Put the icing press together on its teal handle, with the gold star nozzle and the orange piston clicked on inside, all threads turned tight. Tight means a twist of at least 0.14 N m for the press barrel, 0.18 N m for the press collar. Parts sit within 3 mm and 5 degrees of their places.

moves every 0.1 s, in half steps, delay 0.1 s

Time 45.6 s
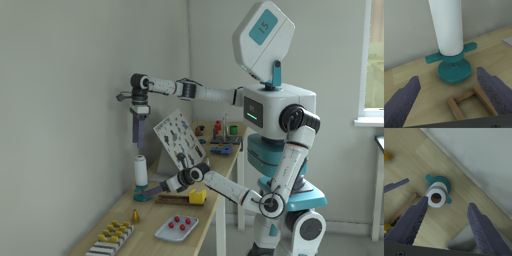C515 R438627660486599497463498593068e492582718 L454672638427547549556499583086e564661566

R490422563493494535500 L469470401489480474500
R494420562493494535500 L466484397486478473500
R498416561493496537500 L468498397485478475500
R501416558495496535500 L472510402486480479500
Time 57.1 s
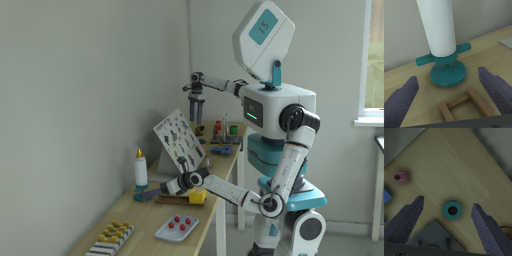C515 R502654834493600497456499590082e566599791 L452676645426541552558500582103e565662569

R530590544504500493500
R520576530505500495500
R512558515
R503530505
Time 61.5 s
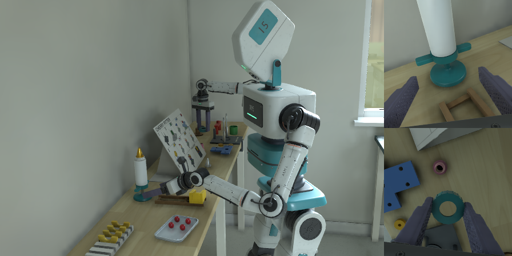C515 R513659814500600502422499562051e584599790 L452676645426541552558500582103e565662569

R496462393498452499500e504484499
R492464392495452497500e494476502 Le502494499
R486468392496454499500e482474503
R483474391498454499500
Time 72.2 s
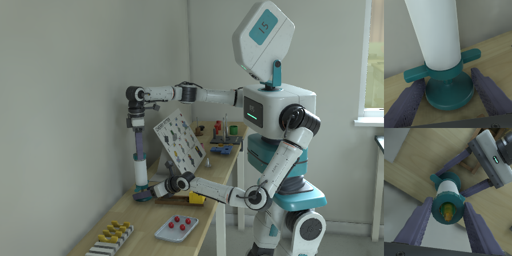C515 R441641652500600500518500402052e492585707 L439683654425540553558501582079e554660580

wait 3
R498502501
hold
hold
R498504501500516500500
R498504501500538500500
R498506501500568500500
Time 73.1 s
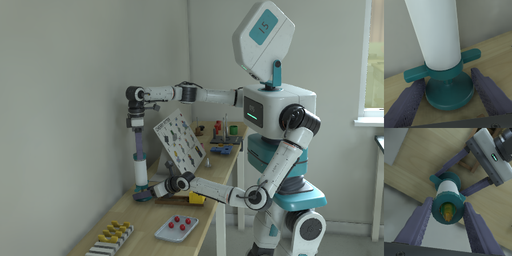C515 R441641652500600500510500400052e492585707 L439683654425540553558501582079e554660580

R498506501500594500500
R496506501500606500500
R496506501500610500500
R498506501500610500500
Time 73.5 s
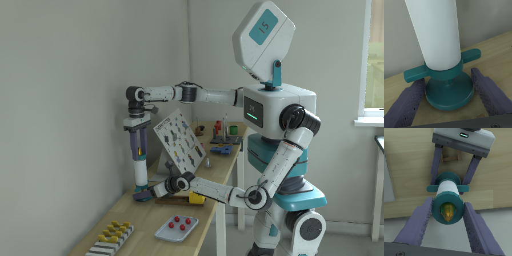C515 R441641652500600500444500417052e492585706 L439683654425540553558501582079e554660580

R499506502500610500500
R499506502500610500500
R499506502500610500500
R499506502500610500500
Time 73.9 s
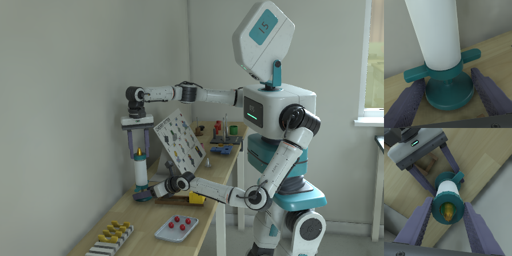C515 R441641652499600500401499485052e492585706 L439683654425540553558501582079e554660580

R499506502500610500500
R499506502500610500500
R501506502500610500500
R501506502500610500500
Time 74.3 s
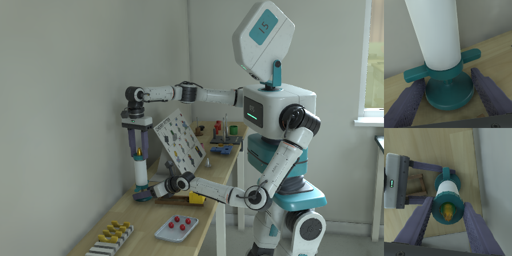C515 R441641652500600500422500563052e492584706 L439683654425540553558501581079e554660580

R501506502500604500500
R501504502500580500500
R500502500500552500513
R500502500500526500500
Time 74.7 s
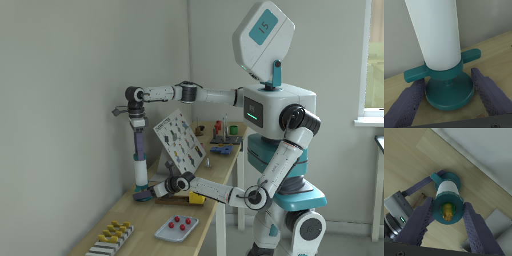C515 R441641652500600500478500597052e492584706 L439683654425540553558501581079e554660580

hold
R500502500500502500500
R498502501500496500500
R500502500500466500500
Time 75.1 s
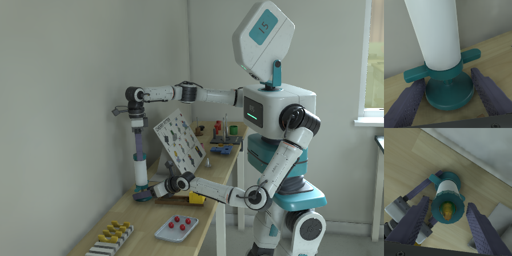C515 R441642653500600500485500599065e492584706 L439683654425540553558501582079e554660580

R500500500500434500500
R498500501500414500500
R498500501500402500500
R500500500500396500500
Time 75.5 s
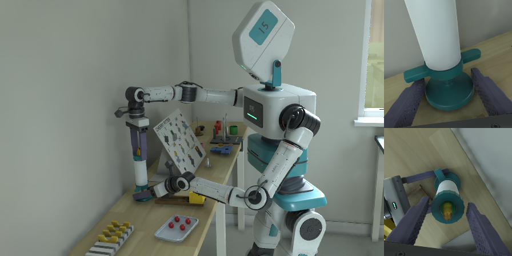C515 R441642653500600500437500578065e492584706 L439683654425540553558501582079e554660580

R500500500500396500500
R498502501500398500500
R498502499500398500500
R498500499500396500500
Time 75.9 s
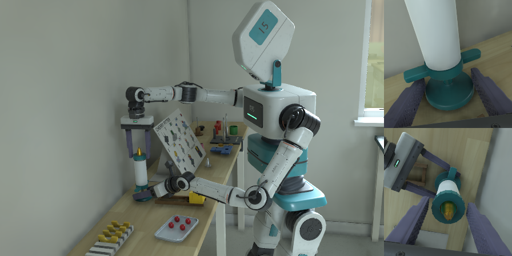C515 R441642653500600500401500511065e492585707 L439683654425540553558501582079e554660580

R500500500500396500500
R500500500500396500500
R500500500500396500500
R500500500502396499500
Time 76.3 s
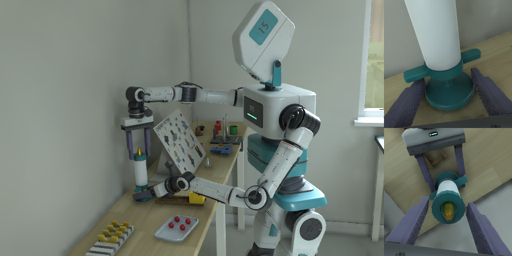C515 R441641653499600500422499437065e492585707 L439683654425540553558501582079e554660580

R500502500502396499500
R499502498500396500500
R498500501500400500500
R498500501500418500500
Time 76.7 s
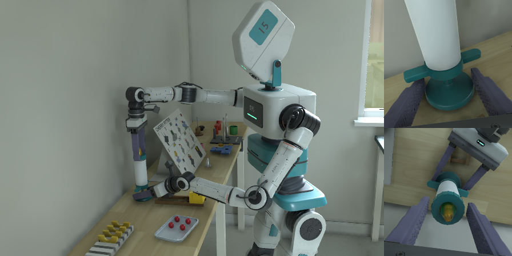C515 R441642652500600500490500401065e492586706 L439683654425540553558501582079e554660580

R500500500500442500500
R500502500500468500500
hold
hold
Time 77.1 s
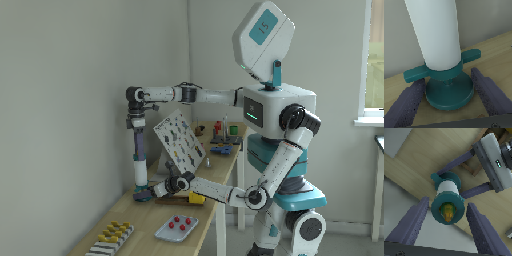C515 R441642652500600499526499404065e492586707 L439683654425540553558501582079e554660580

R498500501500502500471
hold
hold
hold
hold
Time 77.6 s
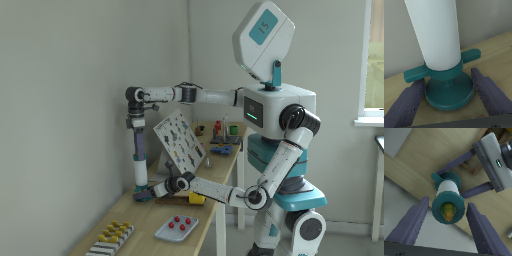C515 R441642653500600499526499404065e492586707 L439683654425540553558501582079e554660580

hold
hold
hold
R500502500500516500500
R500504500500536500500
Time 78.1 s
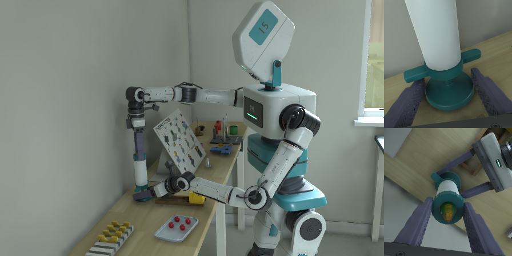C515 R441642652500600499525499403052e492586707 L439683654425540553558501582079e554660580

R498504501500562500500
R498504501500586500500
R498504501500596500500
R498504501500598500500
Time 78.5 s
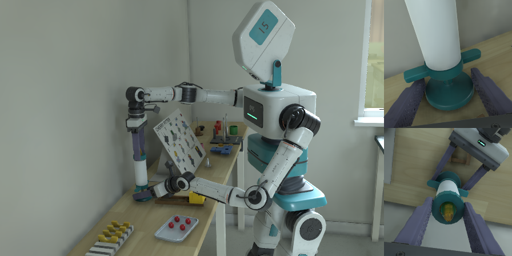C515 R441642652499600500473500404052e492586707 L439683654425540553558501582079e554660580

R498504501500598500500
R498504501500598500500
R498504501500598500500e502492501
R498504501500598500500
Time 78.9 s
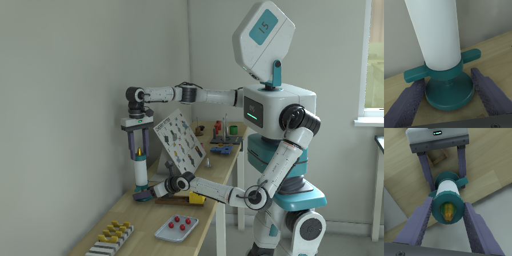C515 R441642652499600500415500447052e492586706 L439683654425540553558501582079e554660580

R498504501500598500500
R500504500500598500500
R500504500500598500500
R500504500500598500500
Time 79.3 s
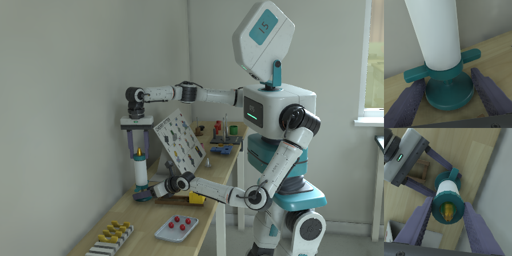C515 R441642652500600501402499519052e492584706 L439683654425540553558501582079e554660580

R500504500500598500500
R500504500500598500500
R500504500500598500500
R500504500500594500500
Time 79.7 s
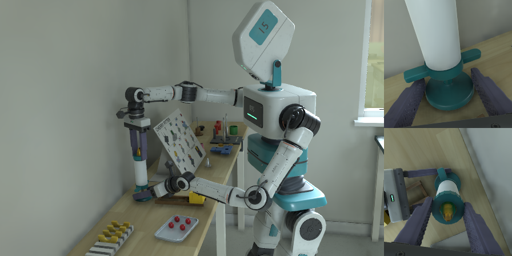C515 R441642652500600501440500580052e492584706 L439683654425540553558501581079e554660580

R500502500500572500500
R500502500500548500513
R500502500500524500500
hold
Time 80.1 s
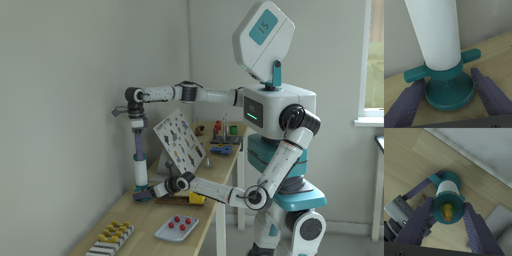C515 R441642652500600501485500599053e492584705 L439683654425540553558501581079e554660580

hold
R498500501500494500500
R498500501500466500500
R500500500500436500500
